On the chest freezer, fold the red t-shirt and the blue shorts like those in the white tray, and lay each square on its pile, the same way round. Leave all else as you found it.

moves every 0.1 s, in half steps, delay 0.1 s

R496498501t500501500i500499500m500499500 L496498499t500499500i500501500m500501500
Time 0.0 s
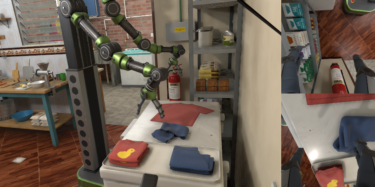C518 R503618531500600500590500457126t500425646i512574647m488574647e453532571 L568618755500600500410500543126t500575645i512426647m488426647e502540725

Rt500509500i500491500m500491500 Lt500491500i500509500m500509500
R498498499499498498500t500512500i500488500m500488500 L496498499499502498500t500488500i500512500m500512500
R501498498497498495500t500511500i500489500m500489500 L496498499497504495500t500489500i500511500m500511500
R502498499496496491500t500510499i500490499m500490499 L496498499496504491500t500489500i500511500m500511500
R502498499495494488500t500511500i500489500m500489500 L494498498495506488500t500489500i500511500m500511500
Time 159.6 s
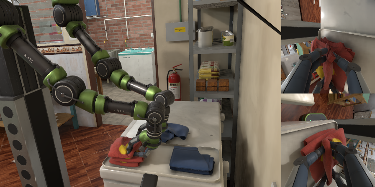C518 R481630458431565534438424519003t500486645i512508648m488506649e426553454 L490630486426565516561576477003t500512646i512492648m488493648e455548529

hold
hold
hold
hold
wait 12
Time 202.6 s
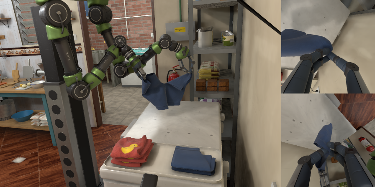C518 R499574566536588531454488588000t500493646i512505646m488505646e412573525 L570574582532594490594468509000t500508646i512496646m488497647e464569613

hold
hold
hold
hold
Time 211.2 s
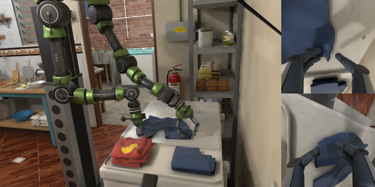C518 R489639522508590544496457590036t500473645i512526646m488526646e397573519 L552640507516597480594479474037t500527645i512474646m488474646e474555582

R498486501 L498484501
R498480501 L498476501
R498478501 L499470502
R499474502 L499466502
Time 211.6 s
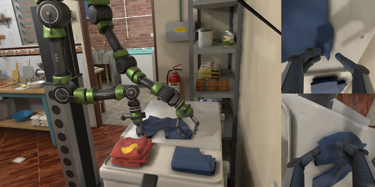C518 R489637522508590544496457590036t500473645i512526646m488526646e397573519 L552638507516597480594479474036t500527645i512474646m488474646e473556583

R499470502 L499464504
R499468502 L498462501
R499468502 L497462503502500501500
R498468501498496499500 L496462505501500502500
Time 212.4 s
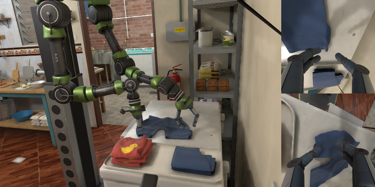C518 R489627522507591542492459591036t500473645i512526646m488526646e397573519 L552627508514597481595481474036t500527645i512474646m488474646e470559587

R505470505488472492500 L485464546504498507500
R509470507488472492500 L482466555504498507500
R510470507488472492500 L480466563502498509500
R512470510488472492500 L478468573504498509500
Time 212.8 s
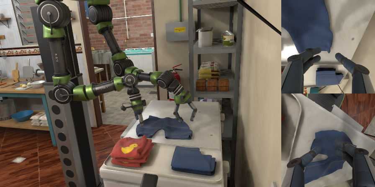C518 R490623523505593537477466591036t500473645i512526646m488526646e397573519 L550621515510598484596486475036t500527645i512474646m488473646e468562591

R512470510488472492500 L475468580504498509500
R514470510488470492500 L474468586504498507500
R516470511488470490500 L472468592504498507500
R518472511488472490500 L470468600504498507500
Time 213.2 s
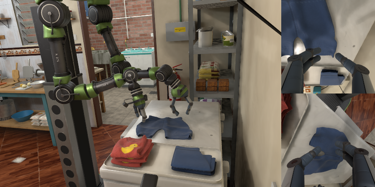C518 R492618524504595531461473588036t500473645i512526646m488526646e398573519 L547616527506599485596491475036t500527645i512474646m488473646e463566599

R518472511488472490500 L468468605504498507500
R520472512488472492500 L467470611504498507500
R522472512488472492500 L466472615504498507500
R522474512488474492500 L464474613502498507500
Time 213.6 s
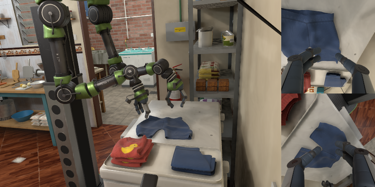C518 R495614525504597525446481582036t500473645i512526646m488526646e399573519 L542611544502599487597495476036t500527645i512474646m488473646e457570608

R518478509490476493500 L466476607502498507500
R514482508491480493500 L470480591503498505500
R512484508493484494500 L475484576503498505500
R509488505495488496500 L482488555
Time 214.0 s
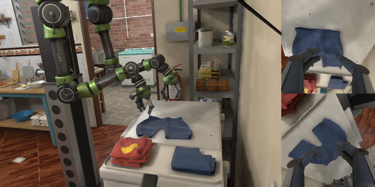C518 R499610527504598519434488575036t500473645i512526646m488526646e401573519 L537608561499599489597499478036t500527645i512474646m488473646e449572616

R506492502497492497500 L487492538
L492496521
L495498509502500501500
R498498501
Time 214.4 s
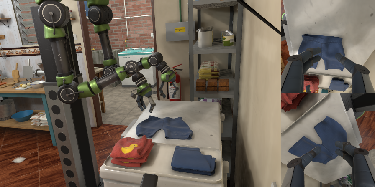C518 R500609527505598517430491571036t500473645i512526646m488526646e402573519 L535606569498599489598500478036t500527645i512474646m488473646e446573619

R498498501
hold
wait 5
R501500502498498499500 L496500499
R507502504498496499500 L494504498
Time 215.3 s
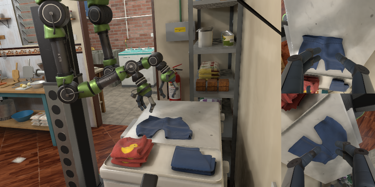C518 R500608527505598517430491571036t500473645i512526646m488526646e402573519 L534606569497599490598500478036t500527645i512474646m488473646e446573619

R516508511498492499500 L490510497
R523512515498488499500 L486516498
R531520521498482499500 L482522497
R539524523499478498500 L478528496
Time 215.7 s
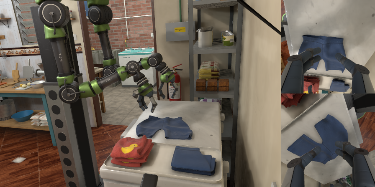C518 R502610529505599516428492568036t500473645i512526646m488526646e404573519 L534608569497599490598500478036t500527645i512474646m488473646e445573619

R545528525497474497500 L477534494500498500500
R547532526497472495500 L475538493
R544534527497470495500 L476540495
R539536523497470497500 L478540496501500498500
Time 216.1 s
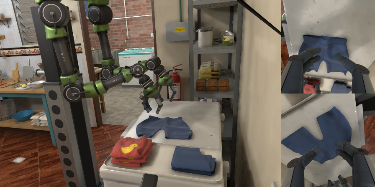C518 R509614532504599515419494558036t500473645i512526646m488526646e409573520 L530613568497599490598501479036t500527645i512474646m488473646e442573621

R535536522497470497500 L480540497
R530536519497470497500 L480542497502500499500
R525538515497470495500 L485542496
R520538512497472495500 L488542497
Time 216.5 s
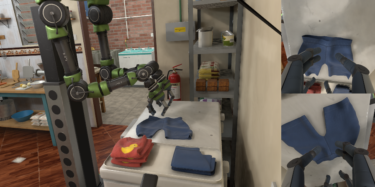C518 R516620536502599514410496544036t500473645i512526646m488526646e414573521 L527620567498600491598500479036t500527645i512474646m488473646e439573623

R512540508497474495500 L492542498
R507542506497478497500 L494544500
R501544502499484498500 L496546501
R499546502 L496548499
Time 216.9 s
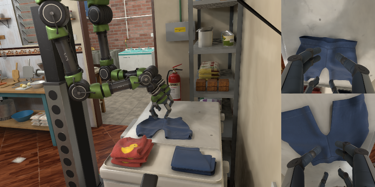C518 R519627538502599513404499530036t500473645i512526646m488526646e415573521 L526627567498600491598500479036t500527645i512474646m488473646e438573623

R498548499 L496548499
R498546499 L498546499
R498542499 L498542499
R498538499 L498538501
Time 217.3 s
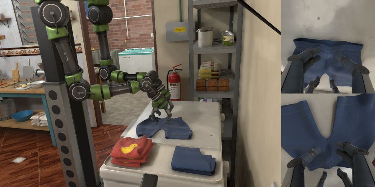C518 R519634538502599512403499526036t500473645i512526646m488526646e416573521 L526635567498600491598500479036t500527645i512474646m488473646e438573623

R498532501 L498532501
R498526501 L498526499
R498520501 L498520499
R498516499 L498514499
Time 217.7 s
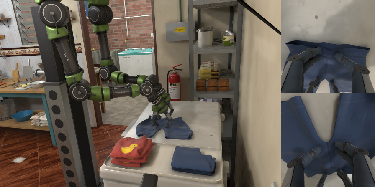C518 R519640538502599513403499526036t500473645i512526646m488526646e416573521 L526641567498600491598500479036t500527645i512474646m488473646e438573623

L498510499
R498504499
R498504499
Li500500501
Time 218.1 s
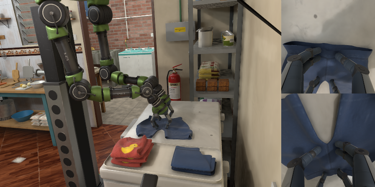C518 R519642538503599512403499526036t500473645i512526646m488526646e416572521 L526642567498600491598500479036t500527645i512474646m488474646e439573623

hold
Ri500500501
Ri500500501
hold
R498502499t500504499i500498500m500498500 L498504501t500499500
R498498499t500513496i500491498m500491498 L498500501t500490497i500507499m500507499
R498492499t500521492i500484495m500484495 L498494501t500480493i500515496m500514496
R498482499t500521492i500483495m500483495 L498484501t500475490i500520494m500520494
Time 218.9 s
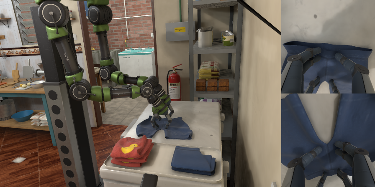C518 R519642538502599512403499526030t500477644i512524646m488524646e417572521 L526642567498600491598500479034t500525645i512474646m488474646e439573623

R498472499t500511497i500490498m500490498 L498474499t500483494i500515496m500515496
R498466501t500501502i500498501m500498501 L498466501t500495499i500506499m500506499
R496464501t500481508i500513505m500513505 L498464501t500502503i500500502m500502501
R496466501 L496466501t500505504i500498502m500500501
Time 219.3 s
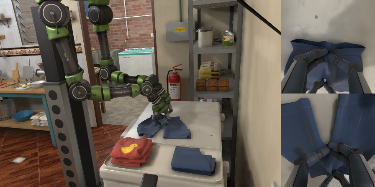C518 R519639538502599512403499526000t500494639i512510642m488510642e416573521 L526639567498600491598500479000t500506638i512490642m488488643e438574623

R492472500 L496472501t500505504i500497502m500499501
Rt500494501 Lt500504503i500497502m500499501
Lt500503502m500498501
Lt500503501i500498501m500498501
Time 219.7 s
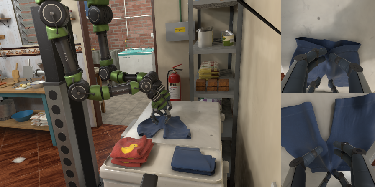C518 R518634538503599512403499526028t500477646i512522647m488522647e415573521 L525634567498600491598500479007t500511643i512488645m488487645e437573624

Lt500510502i500493501m500493502
Lt500511501i500490501m500491501
Lt500509501
hold
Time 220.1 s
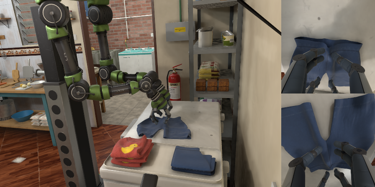C518 R518634538502599512403499526029t500476645i512523647m488522647e415573521 L525634567498600491598500479021t500519645i512482646m488481646e437573624

R498498499 L498498499i500498500
Re500508500 Le500508500
Re500516500 Le500516500
Re500524500 Le500524500
